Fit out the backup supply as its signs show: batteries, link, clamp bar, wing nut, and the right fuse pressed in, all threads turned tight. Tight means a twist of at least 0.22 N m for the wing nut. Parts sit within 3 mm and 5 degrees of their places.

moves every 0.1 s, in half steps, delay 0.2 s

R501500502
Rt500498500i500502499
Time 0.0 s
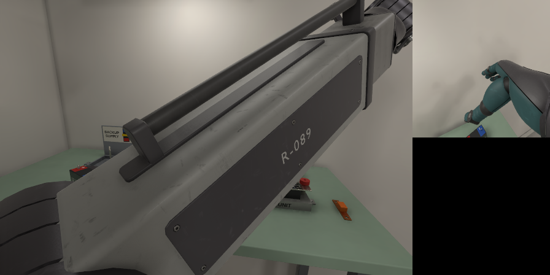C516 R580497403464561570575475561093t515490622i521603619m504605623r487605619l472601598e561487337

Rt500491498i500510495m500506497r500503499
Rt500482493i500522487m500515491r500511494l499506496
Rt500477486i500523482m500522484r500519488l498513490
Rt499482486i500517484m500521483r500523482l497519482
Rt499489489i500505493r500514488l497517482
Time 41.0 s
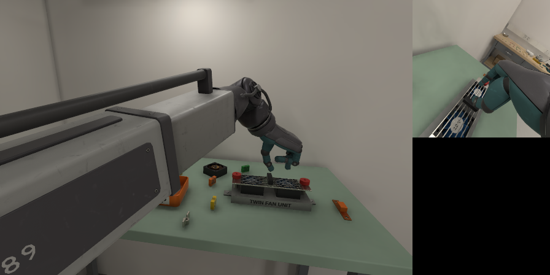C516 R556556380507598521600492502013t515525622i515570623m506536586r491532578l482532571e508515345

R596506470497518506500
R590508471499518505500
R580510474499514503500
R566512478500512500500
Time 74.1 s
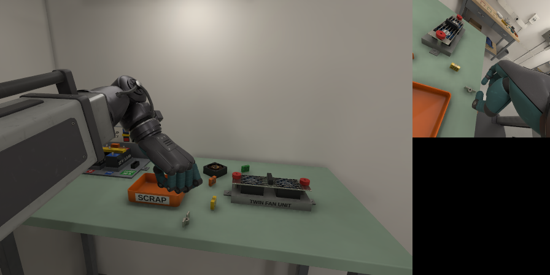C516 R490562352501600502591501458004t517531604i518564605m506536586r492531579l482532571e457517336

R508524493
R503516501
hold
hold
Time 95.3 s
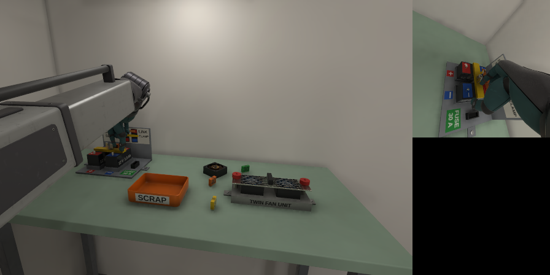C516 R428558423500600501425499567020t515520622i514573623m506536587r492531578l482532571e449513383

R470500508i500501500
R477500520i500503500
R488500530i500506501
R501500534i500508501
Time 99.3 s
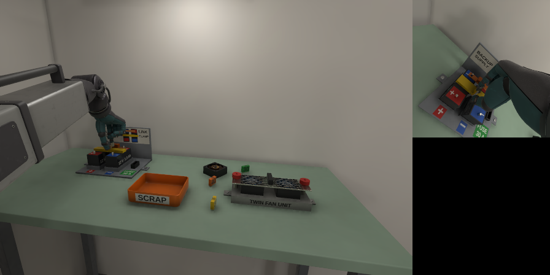C516 R419559430500600500513500599009t514528623i515567623m506536587r491531578l482533570e422513377

R501500502499572498500t501503499i500498500
R501500502500564500500
R503500501500552500500
R503500501497548499500t502503499
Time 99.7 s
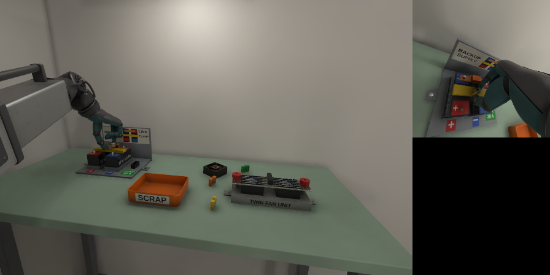C516 R419559430500600501564500577008t515528622i515566623m506536587r491531578l482533570e409513381

R500500500497546499500t502504499
R501500502498546501500
R503500501498546501500
R501500502498546501500
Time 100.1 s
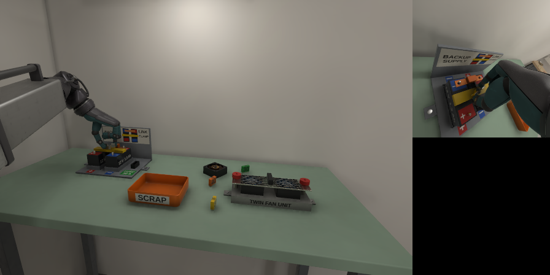C516 R419558430500600501588499548007t515529622i515565623m506536587r491531578l482533570e402513389

R501500502500546500500t502504499
R501500502500546500500
R503500501498544501500
R503500501498528501500
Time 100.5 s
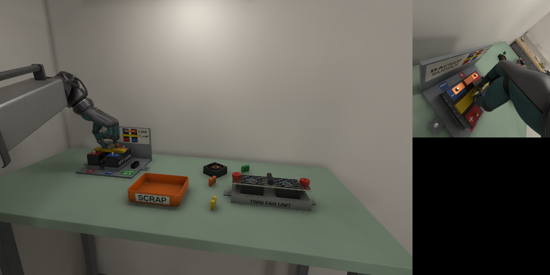C516 R419558430500600501599500515006t514529622i515565623m506536587r491531578l482533570e398513397

R503500501498510501500t503503500
hold
hold
hold
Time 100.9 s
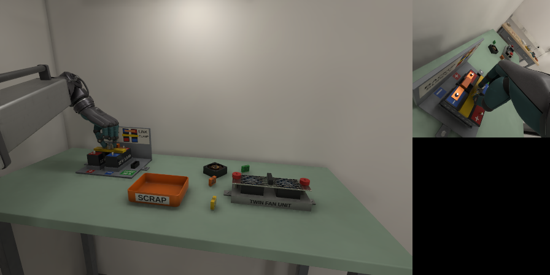C516 R419558429501600501600499494006t515530622i515565623m506536587r491531578l482533570e396513403

R504500502498512501500t502503499
R504500502500524500500
R503500501500530500500
R503500501500528500500
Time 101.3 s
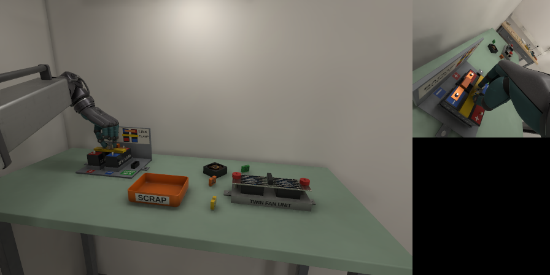C516 R419558430500600500600500490006t515530622i515565623m506536587r491531578l482533570e397513404

R503500501498518501500
R503500501
hold
hold
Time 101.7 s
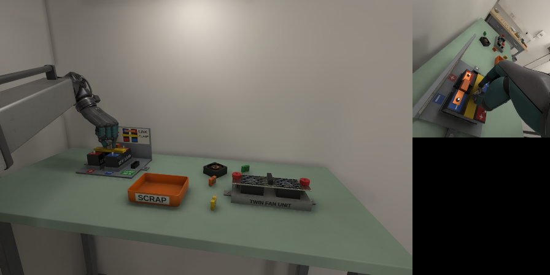C516 R419558430500600500596500472005t515530622i515565623m506536587r491531578l482533570e397513409

R503500501501480502500
R503500501501460502500
R503498501500452500500
R503500501500452500500
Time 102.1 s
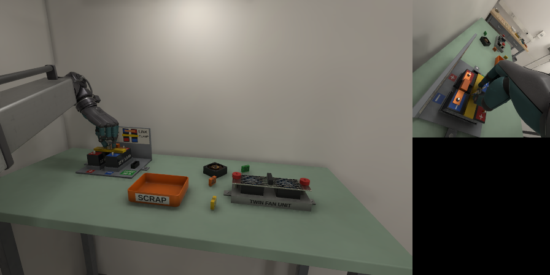C516 R419559430500600500597500478005t515531622i515565623m506536587r491531578l482533570e397513408

R502500499502454499500
R502498499502460499500t500501500
R500490500501476502500t499500500
R502482499t498498500
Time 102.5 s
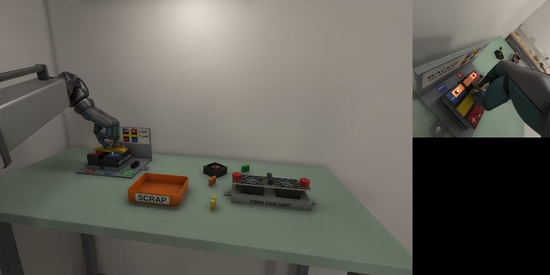C516 R419559430500600500599500513004t517532621i515565623m506536587r491531578l482533570e398513398

R503480501
R503482501500502500500
R502486499500506500500
R502490499500510500500
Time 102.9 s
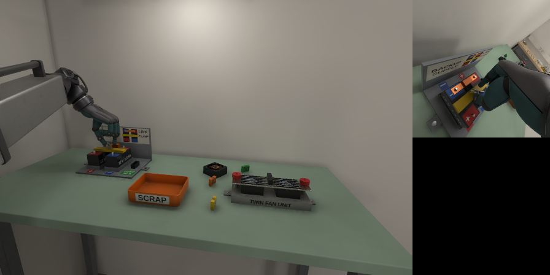C516 R419555430500600500597500524005t515531622i515565623m506536587r491531578l482533570e399510395

R502492499500508500500
R502494499500506500500
hold
R502500499500502500500
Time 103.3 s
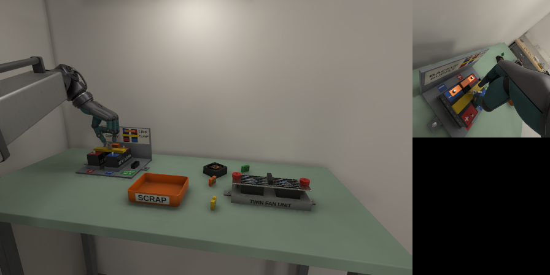C516 R419553429500600500598500519005t515530622i515565623m506536587r491531578l482533570e398508396

hold
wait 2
R503502501
R501506502500502500500
R501508502
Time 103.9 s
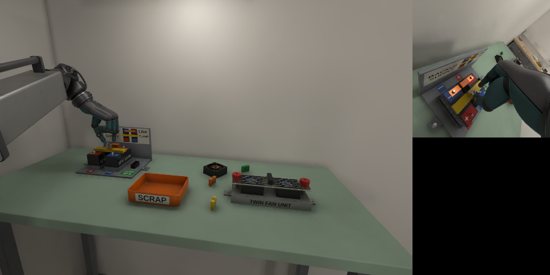C516 R419553429500600500599500517005t515530622i515565623m506536587r491531578l482533570e398508397

R501508502500502500500
R503508501
R503508501
R502510499
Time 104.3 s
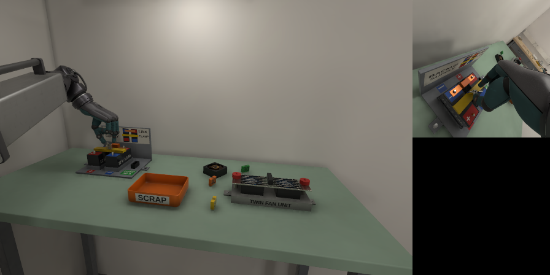C516 R419555429500600500599500516005t515530622i515565623m506536587r491531578l482533570e398509397

R502510499
R503508501
R503508501
R503508501
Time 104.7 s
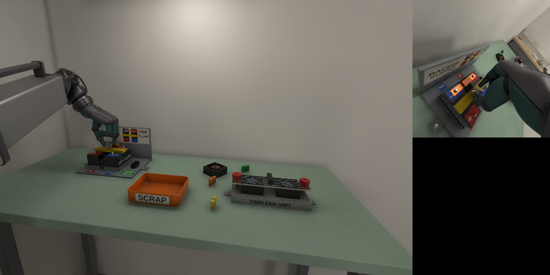C516 R419557429500600501599500516005t515530622i515565623m506536587r491531578l482533570e398511397

R500508500
hold
R503500501
hold
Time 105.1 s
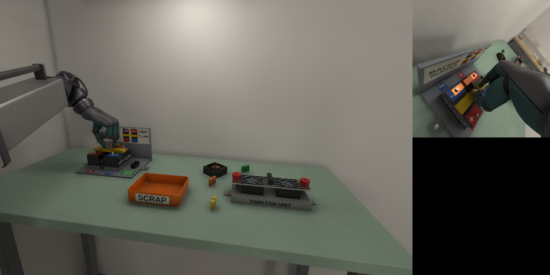C516 R419558429500600500599500516005t515530622i515565623m506536587r491531578l482533570e398513397

hold
R502500499500516500500
R502500499500532500500
R501500502500538500500
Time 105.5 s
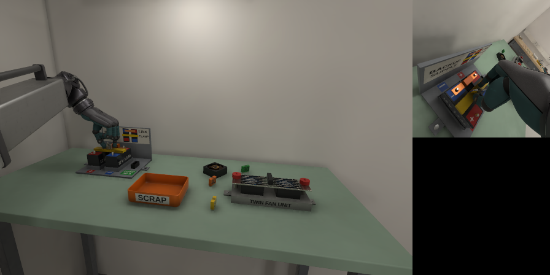C516 R419559430500600500599500516005t515530622i515565623m506536587r491531578l482533570e398513397

R501500502500536500500
R503500501500536500500
R503498501498534501500
R503498501498522501500
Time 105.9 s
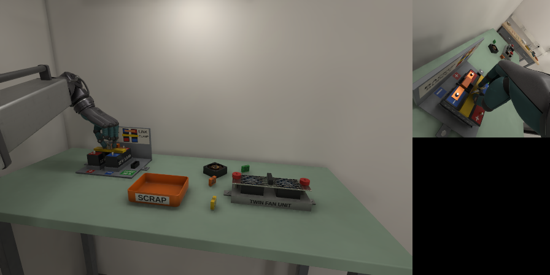C516 R419559430500600501600500490005t515530622i515565623m506536587r491531578l482533570e396513404

hold
hold
R502500499500480500500t500500501
R503500501500462500500
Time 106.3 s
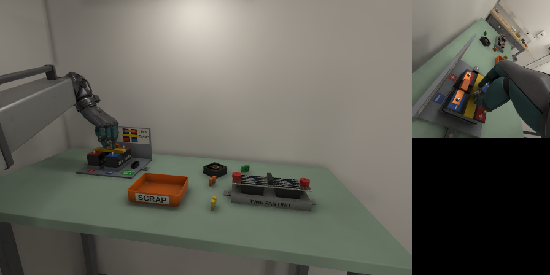C516 R419559430500600501597500474006t515530622i515565623m506536587r491531578l482533570e397513409

R502500499500452500500
R502500499500450500500
R502498499501452502500
R500496500501460502500
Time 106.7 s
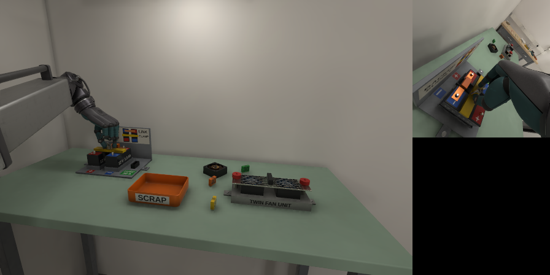C516 R419559430500600500600500497006t515530622i515565623m506536587r491531578l482533570e397513402

R503490501502476499500
R503482501
R503480501
R500484500501502502500
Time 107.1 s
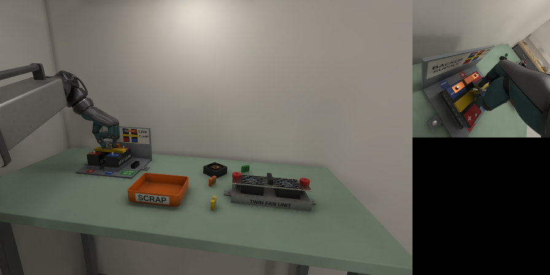C516 R419558429500600500597500525006t515530622i515565623m506536587r491531578l482533570e399512395

R502488499500506500500
R503492501500512500500
R501494502500516500500
R500494500498516501500
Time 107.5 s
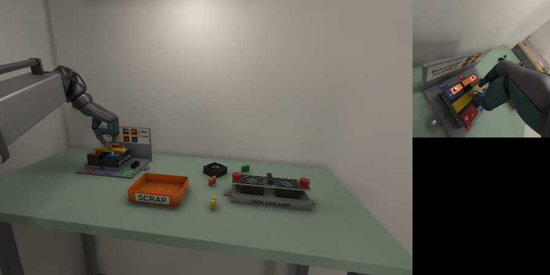C516 R419554429500600501597500524006t515530622i515565623m506536587r491531578l482533570e399509395

R502496499498512501500
R503496501500508500500
R503498501500504500500
hold
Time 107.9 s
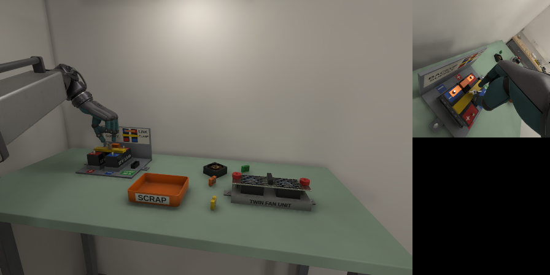C516 R418553429500600500599500513006t515530622i515565623m506536587r491531578l482533570e398508398

hold
hold
R503502501500498500500
R503506501500496500500
R503508501500496500500
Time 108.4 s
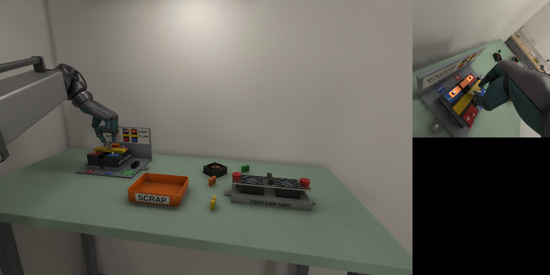C516 R419553429500600500599500512006t515530622i515565623m506536587r491531578l482533570e398508398

R503508501501496502500
R503508501501496502500
R503508501500498500500
R503508501
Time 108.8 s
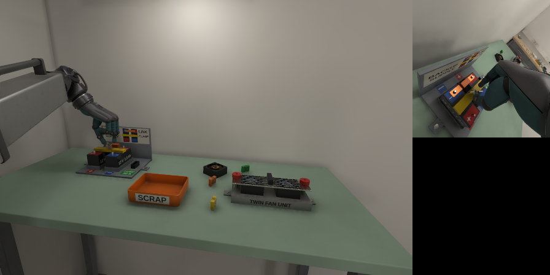C516 R419555430500600501599500515006t515530622i515565623m506536587r491531578l482533570e398509398

R501508502
R500510500
R502510499
R503508501
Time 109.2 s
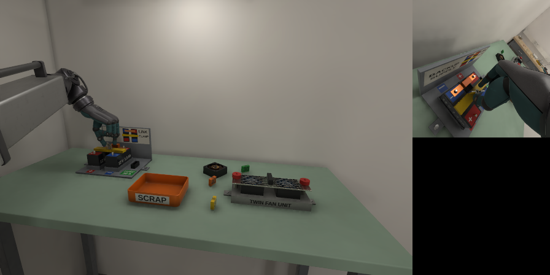C516 R419557430500600501599500515006t515530622i515565623m506536587r491531578l482533570e398511397

R503506501
R503504501
hold
hold
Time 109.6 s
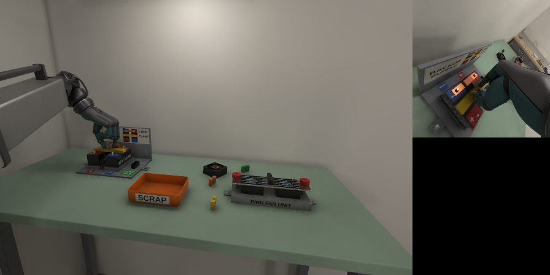C516 R419558430500600501599500515006t515530622i515565623m506536587r491531578l482533570e398513397

R502500499500516500500
R502500499500532500500
R501500502500536500500
R501498502500536500500
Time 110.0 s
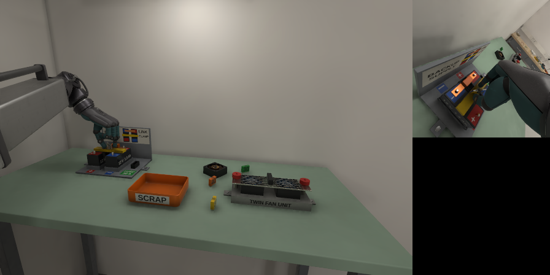C516 R419559429500600501600500507006t515530622i515565623m506536587r491531578l482533570e398513398

R503498501498538501500
R503500501498534501500
R503500501500520500500
Rt501500499
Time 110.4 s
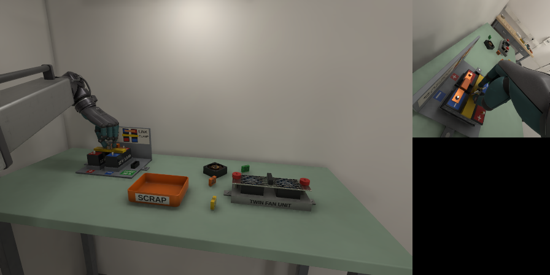C516 R419559430500600501598500479006t515530622i515565623m506536587r491531578l482533570e397513406

hold
hold
R503500501500482500500
R503500501500462500500t501501500
R502498499500452500500
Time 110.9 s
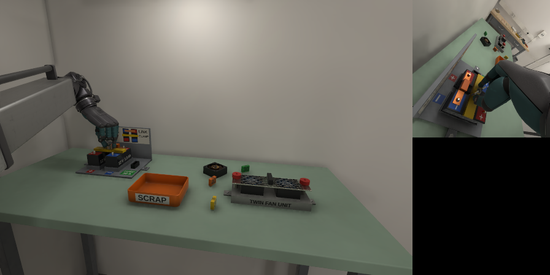C516 R419559430500600501597500474006t514529622i515565623m506536587r491531578l482533570e397513409

R500498500500450500500
R500500500500454500500
R502498499500460500500
R502488499501476502500
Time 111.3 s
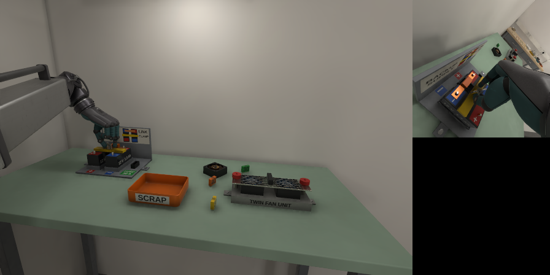C516 R419559430500600500600500507005t515530622i515565623m506536587r491531578l482533570e397513400

R503478501501492502500
R503478501500502500500
R502484499500506500500
R502488499500512500500
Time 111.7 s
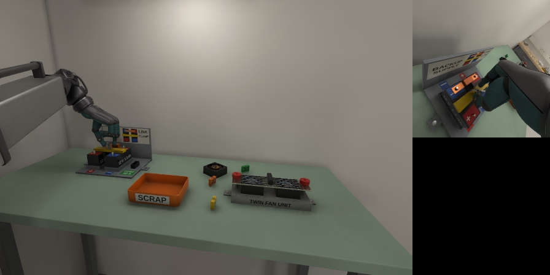C516 R419556430500600500597500526005t515530622i515565623m506536587r491531578l482533570e399511395

R503492501500516500500
R503494501500516500500
R502496499500512500500
hold
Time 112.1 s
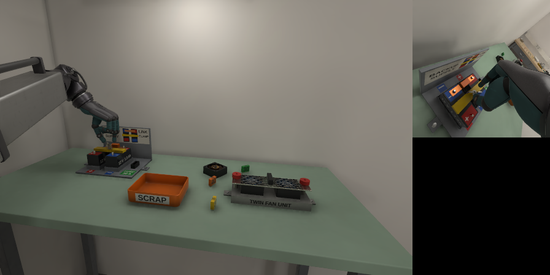C516 R419553430500600500598500518005t515530622i515565623m506536587r491531578l482533570e398508397

hold
hold
R503502501500498500500
R503506501
R500508500500498500500
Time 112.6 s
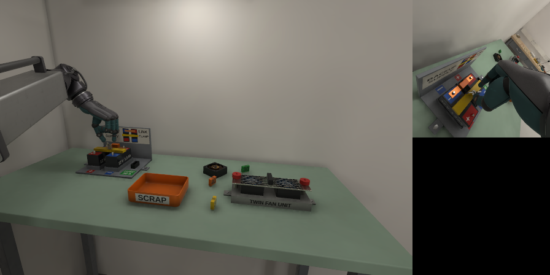C516 R419553429500600500599500512005t515530622i515565623m506536587r491531578l482533570e398508398

R500508500500496500500
R502508499
R503508501
R503508501
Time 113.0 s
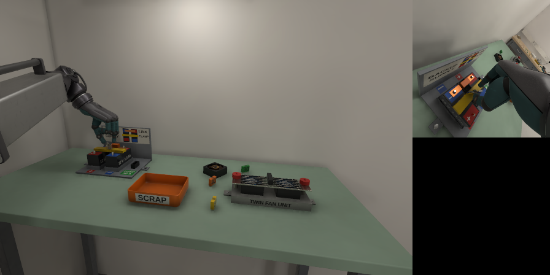C516 R419555429500600501599500514005t515530622i515565623m506536587r491531578l482533570e398509397

R502510499
R502510499
R501508502
R503508501
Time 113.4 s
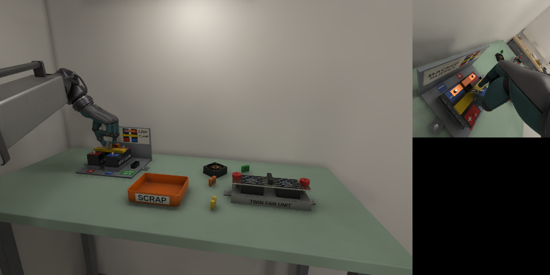C516 R419556429500600501599500515005t515530622i515565623m506536587r491531578l482533570e398511397

R503508501
hold
hold
hold
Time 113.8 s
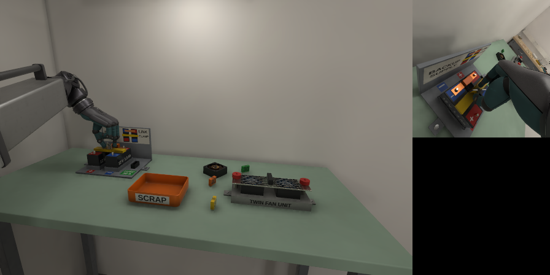C516 R419558429500600500599500515005t515530622i515565623m506536587r491531578l482533570e398513397

R502500499500516500500
R502500499500532500500
R501500502500536500500
R501498502500536500500
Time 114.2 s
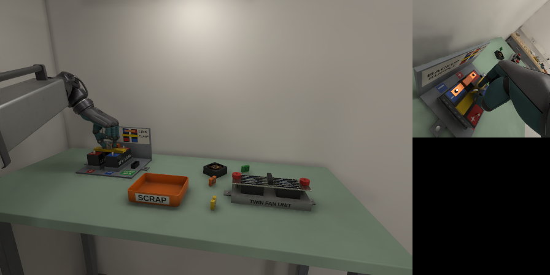C516 R419559429500600501600500507005t515530622i515565623m506536587r491531578l482533570e397513398

R503498501500538500500
R503500501498534501500
R503500501498522501500
hold
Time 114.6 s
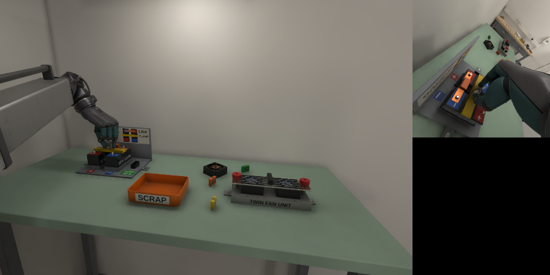C516 R419559429501600501598500479005t515530622i515565623m506536587r491531578l482533570e396513406

hold
R503500501500480500500
R503500501501460502500
R502500499501452502500
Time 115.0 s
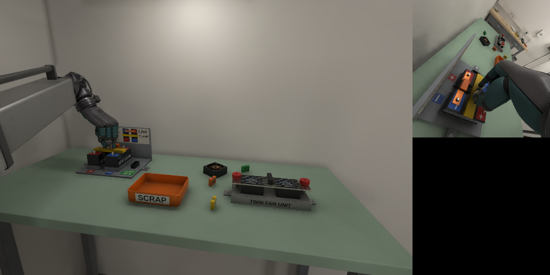C516 R419559430500600500597500475006t515530622i515565623m506536587r491531578l482533570e397513409

R502498499500450500500
R502498499502454499500
R500498500502460499500
R500490500500476500500
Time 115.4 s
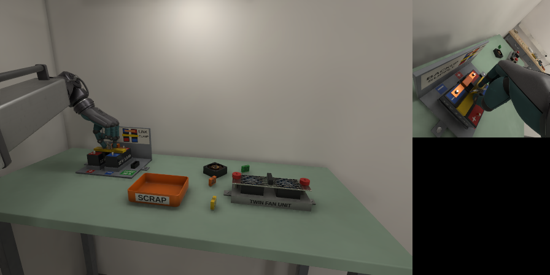C516 R419559429500600500599500511005t515530622i515565623m506536587r491531578l482533570e397513400

R503482501
R503480501
R502484499
R502488499500506500500
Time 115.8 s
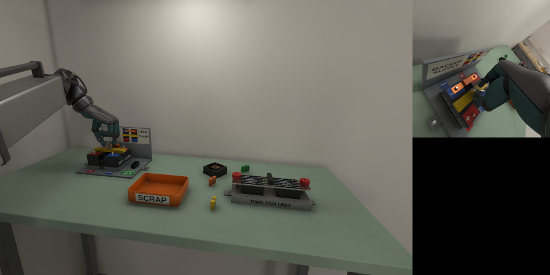C516 R419556429500600500597500525005t515530622i515565623m506536587r491531578l482533570e399511395

R503492501500512500500
R501494502500514500500
R503496501500514500500
R503496501500512500500
